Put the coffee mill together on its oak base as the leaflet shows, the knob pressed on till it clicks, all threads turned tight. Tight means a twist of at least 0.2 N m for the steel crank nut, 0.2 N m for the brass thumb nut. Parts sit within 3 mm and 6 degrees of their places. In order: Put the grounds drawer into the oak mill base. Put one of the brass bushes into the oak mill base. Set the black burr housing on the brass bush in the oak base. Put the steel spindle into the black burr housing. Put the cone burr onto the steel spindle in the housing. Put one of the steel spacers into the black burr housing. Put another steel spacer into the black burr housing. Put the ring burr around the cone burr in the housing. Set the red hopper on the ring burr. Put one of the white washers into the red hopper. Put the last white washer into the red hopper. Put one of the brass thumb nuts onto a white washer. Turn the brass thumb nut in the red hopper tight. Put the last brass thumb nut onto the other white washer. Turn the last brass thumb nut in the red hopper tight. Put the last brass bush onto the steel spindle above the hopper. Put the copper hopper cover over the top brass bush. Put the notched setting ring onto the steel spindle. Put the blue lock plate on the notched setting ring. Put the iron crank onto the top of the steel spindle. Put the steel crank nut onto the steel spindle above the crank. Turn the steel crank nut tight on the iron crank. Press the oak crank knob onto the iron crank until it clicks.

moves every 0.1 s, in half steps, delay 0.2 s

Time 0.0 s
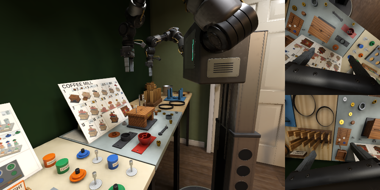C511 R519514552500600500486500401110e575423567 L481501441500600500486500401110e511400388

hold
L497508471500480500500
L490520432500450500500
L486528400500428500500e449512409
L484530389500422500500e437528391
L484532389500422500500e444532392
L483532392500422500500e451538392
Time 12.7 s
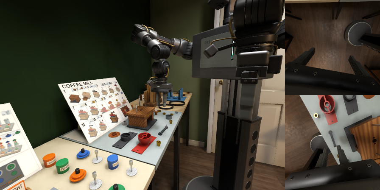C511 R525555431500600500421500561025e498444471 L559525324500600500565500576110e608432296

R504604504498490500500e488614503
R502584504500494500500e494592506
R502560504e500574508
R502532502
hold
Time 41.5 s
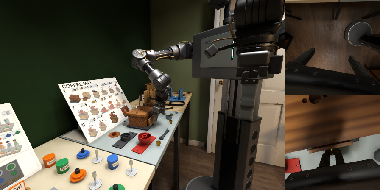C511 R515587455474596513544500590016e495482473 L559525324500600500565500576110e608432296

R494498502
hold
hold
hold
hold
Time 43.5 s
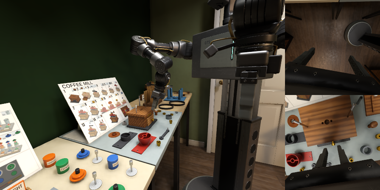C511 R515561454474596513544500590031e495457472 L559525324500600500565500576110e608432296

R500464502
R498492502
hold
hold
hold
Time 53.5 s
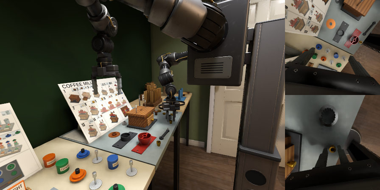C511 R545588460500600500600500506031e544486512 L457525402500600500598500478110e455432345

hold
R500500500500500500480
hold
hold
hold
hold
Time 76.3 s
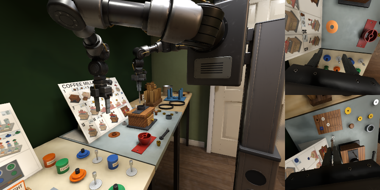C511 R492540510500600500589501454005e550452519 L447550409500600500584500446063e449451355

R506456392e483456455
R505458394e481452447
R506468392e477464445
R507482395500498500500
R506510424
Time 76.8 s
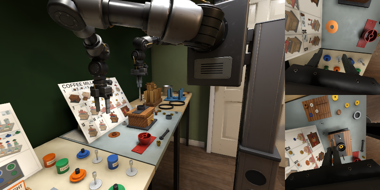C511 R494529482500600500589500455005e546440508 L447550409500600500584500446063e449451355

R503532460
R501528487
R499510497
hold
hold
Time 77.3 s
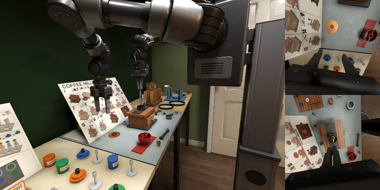C511 R495531465500600500590500456005e541441500 L447550409500600500584500446063e449451355

hold
hold
R501500503
R500500504
hold
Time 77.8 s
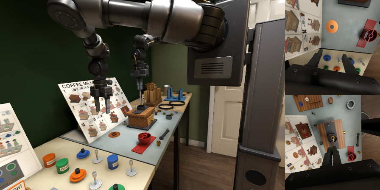C511 R495531464500600500590500456005e541441500 L447550409500600500584500446063e449451355

hold
hold
R501520498500504500500
R502538497500506500500
R502536497
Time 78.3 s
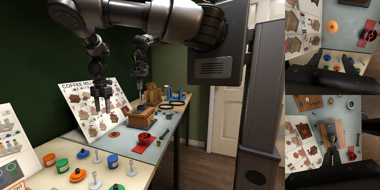C511 R494532465500600500590500456005e541441500 L447550409500600500584500446063e449451355

R501522498
R500516500
R501514498
R501508498
R500502500
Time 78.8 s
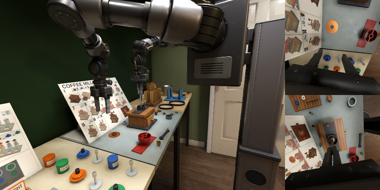C511 R495539464500600500589500453005e539446500 L447550409500600500584500446063e449451355

hold
hold
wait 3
R503498499
hold
hold
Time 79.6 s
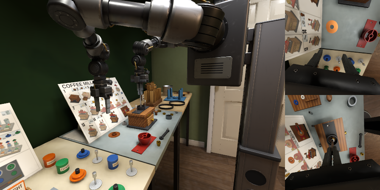C511 R495540464500600500589500453005e539447500 L447550409500600500584500446063e449451355

hold
R500510500
R500518500
R500514500
hold
hold
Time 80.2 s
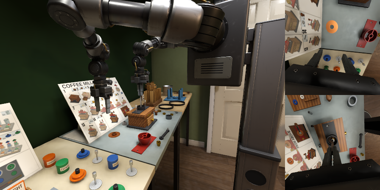C511 R495542464500600500589500453005e538448500 L447550409500600500584500446063e449451355

R503500499
hold
R500500500500500500510
R500500500500500500509
hold
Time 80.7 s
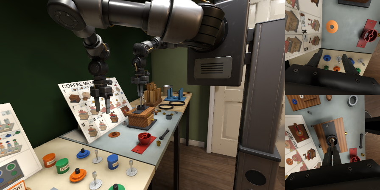C511 R495543464500600500589500453005e538449500 L447550409500600500584500446063e449451355

hold
hold
hold
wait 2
R500464500 L494518538506510494484
R504432505e516448500 L486536578513520489500
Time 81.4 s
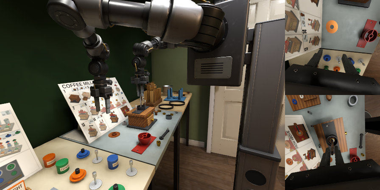C511 R495543464500600500589500453014e538449500 L447550409500600500584500446063e449451355

R520432533500492500500 L486546598516524489500
R539460563500484500500 L487544600516524489500
R552490585500480500500 L495544599514524488500
R558514590500480500500 L504546598515522486500
R560528591498480499500e557506573 L521548594515522486500
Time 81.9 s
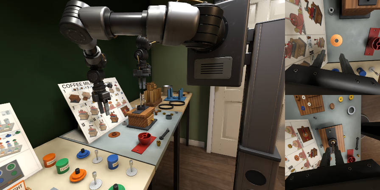C511 R500531472499600500592501460014e545440506 L444559429510599510573499432047e449459367

R558530590499478497500 L537548587514524485500
R558528590501478498500 L553546578514524485500
R559528589500480500500 L562544572514522485500
R560530591500480500500 L569544569512522484500
R558530590500480500500 L566546565511522486500
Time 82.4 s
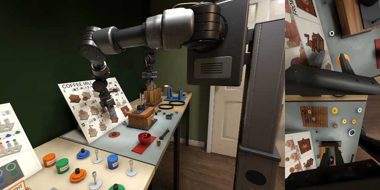C511 R515537496500600500598500478014e560441525 L452572451526595518558499418047e453472386

R558528590500480500500e571512549 L552544550508514491500
R558528590500480500500e569508541 L533538531
R558528590503480499500 L515522514500500500500
R557526585503482499500
R547522570500488500500e562524532
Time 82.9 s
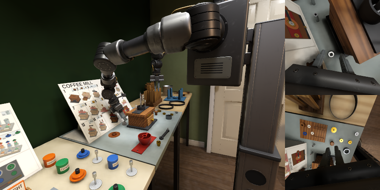C511 R531545520500600499600500496014e578445539 L465582464537591519547500412047e460484399

R534518553e546532525
R518510529e529520515
Re509510505
R498498499
hold
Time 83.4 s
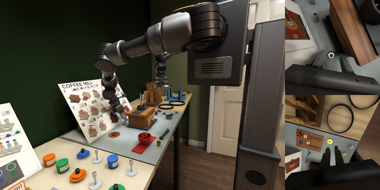C511 R540550534500600499600500503014e592451546 L466583465537591519547500412047e461485400

hold
L499526502
R502500501 L498550503
L499546502
L499524502
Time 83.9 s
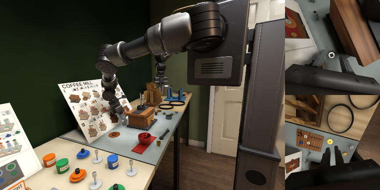C511 R540550533500600500600500503014e592451546 L465586464537591519547499412047e461486401

hold
L499504497
hold
L500500500500500500474
hold
hold
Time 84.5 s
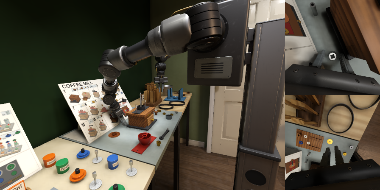C511 R540550533500600500600500503014e592451546 L465591465536591519547500412047e464491403

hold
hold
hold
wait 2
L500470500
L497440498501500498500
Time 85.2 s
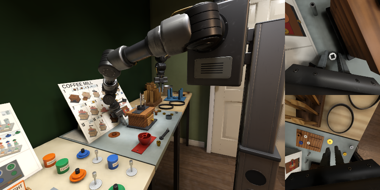C511 R540550533500600500600500503014e592451546 L465591465536591519547500412029e464491403

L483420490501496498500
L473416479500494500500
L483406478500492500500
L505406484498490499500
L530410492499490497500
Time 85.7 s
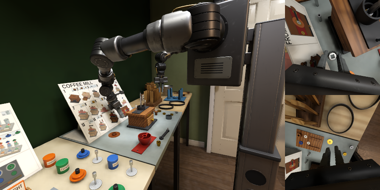C511 R540550534500600500600500503014e592451546 L461574462536591521550501413029e458480397

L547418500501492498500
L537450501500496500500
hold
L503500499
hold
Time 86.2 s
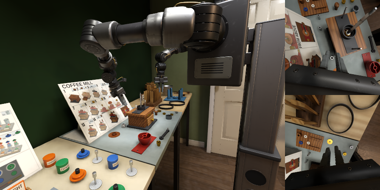C511 R540550533500600500600500503014e592451546 L468555461534591523556500417021e453466387

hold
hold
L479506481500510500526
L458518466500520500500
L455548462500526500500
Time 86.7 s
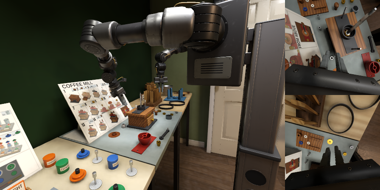C511 R540550533500600500600500503014e592451546 L468556461535591523555500416021e453466387

L469578470500526500500
L496598484500526500500
L516596496500524500500
L526578504499516502500
L522556506
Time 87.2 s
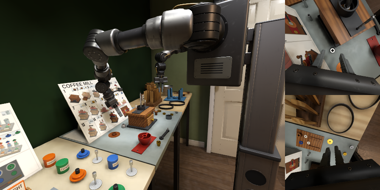C511 R539550533500600500600500503014e592451546 L461573453540591515535500406047e455473391

L512530503
hold
hold
hold
hold
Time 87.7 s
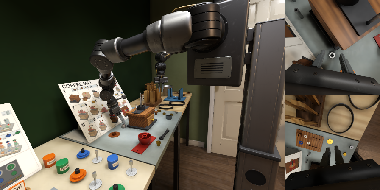C511 R540550533500600500600500503014e592451546 L465583454540591512530500405047e458482396

L500526500
L500550500
L503546499501500498500
L500522500
hold
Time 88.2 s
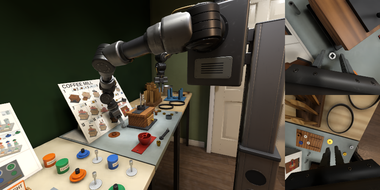C511 R540550533500600500600500503014e592451546 L465589454540591512530500405047e460486398

hold
L502500501500500500474
hold
L500500500
hold
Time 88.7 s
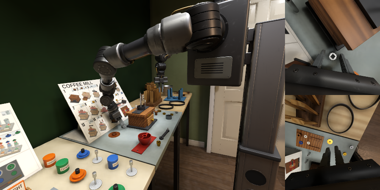C511 R540550533500600500600500503014e592451546 L465591454540591513530500405047e460488398

hold
hold
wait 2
L500470500
L500446500
L500454500
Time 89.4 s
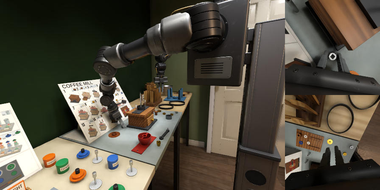C511 R540550533500600500600500503014e592451546 L465591454540591513530500405029e460488398

L503482499500500500500
hold
hold
L488470477500460500500
L478438454500420500500
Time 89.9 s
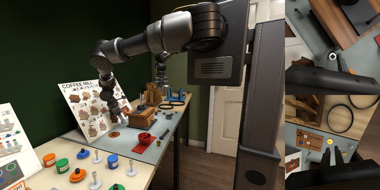C511 R540550533500600500600500503014e592451546 L465583454540591513530500405029e458482396

L472416441502402501500
L478414443503402499500
L496408460501400498500
L516408484498402499500
L538416511498410499500e498460492
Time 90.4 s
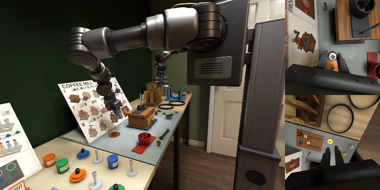C511 R539550533500600500600500503014e592451546 L460569444524591534581501441029e448477365

Re500500500 L555426528500424500500e502454543
L566432537500454500500e506450571
L570436539e511452576
L570438542e517448577
L570440542e521446575
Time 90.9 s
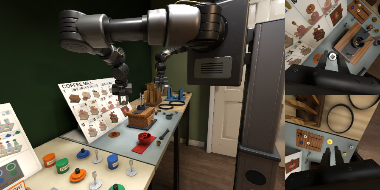C511 R540550534500600500600500503014e592451546 L470548446496591542600501507029e448467364

L575440542e527442576
L573442541
L559460533
L543478526
L523496512
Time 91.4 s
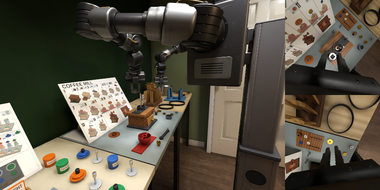C511 R540550533500600500600500503014e592451546 L489532457496591541600501509029e454453383

hold
hold
hold
L500498500
L500502512
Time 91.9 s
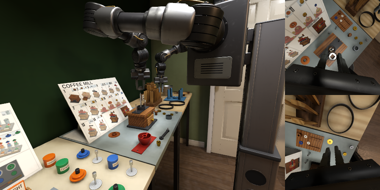C511 R540550533500600500600500503014e592451546 L495529460496591541600500509029e457450390

L498512531
L497518536500498500500
L498518522
L499516506
L499516497
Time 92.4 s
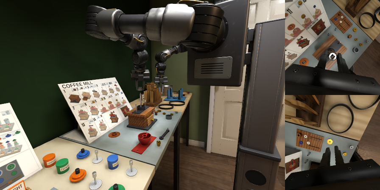C511 R540550533500600500600500503014e592451546 L495532465496591541600500509029e458452393

L500512496
hold
hold
hold
L500522500
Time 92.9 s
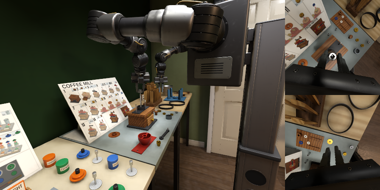C511 R540550533500600500600500503014e592451546 L495535465496591541600500509029e458455394

L500542500
L498540499
L498526499
L500534500
L501550498
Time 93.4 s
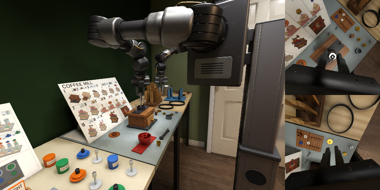C511 R540550533500600500600500503014e592451546 L495541466496591541600500509029e457460395

L501560498
L500556500
L500542500
L500524500e497514501
L500514500
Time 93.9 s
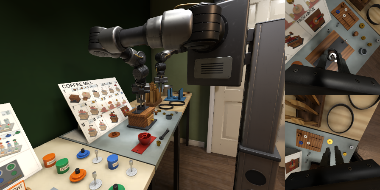C511 R540550533500600500600500503014e592451546 L494554466496591541600500509029e457470395

L501510498
L501508498
hold
L500500500
hold
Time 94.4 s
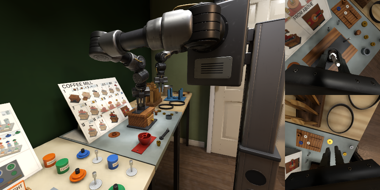C511 R540550533500600500600500503014e592451546 L494558466496591541600500509029e457474395

hold
hold
L500498500500500500510
L500500500501500498509
hold
L501500498500500500500
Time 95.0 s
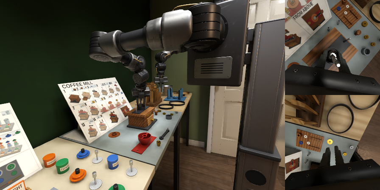C511 R540550533500600500600500503014e592451546 L494558466496591541600500509039e457474395

hold
hold
hold
R464508479496504500513 L500474500
R427514459488508500500 L500446493
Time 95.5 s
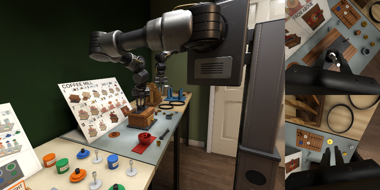C511 R540550533500600500600500503014e592451546 L495558466496591542600500509038e457474395

R408518448487508499500 L503434460
R408518448488508500500 L507442422
R407518445487508502500 L504448400
R411518447487510502500e425526458 L493460394e476458423
R411518450487510502500e425524453 L476476395e473476400
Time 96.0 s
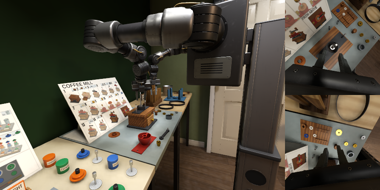C511 R520554523500600490600500497027e577456540 L495545455496591542600500509038e455464390

R410518451487510502500 L459494397498498499500e472494379
R409520450487508502500 L446508396492486498500
R411524447487508502500 L438516398486470496500
R418536446489508503500 L435520398476452493500
R430550449488510505500 L438520398469438489500
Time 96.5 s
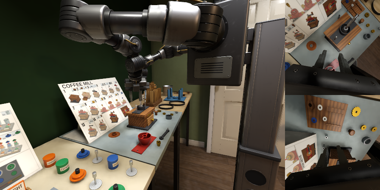C511 R497559510498598479599499489027e557464528 L486542428494592539599500516038e448459364

R448568455486510503500 L439518399469432486500e504480454
R465580461489510503500 L439518399470428484500
R482574468493506503500 L440518397471428478500
R492554479 L444516399477434477500
R499528490 L456514418486458485500
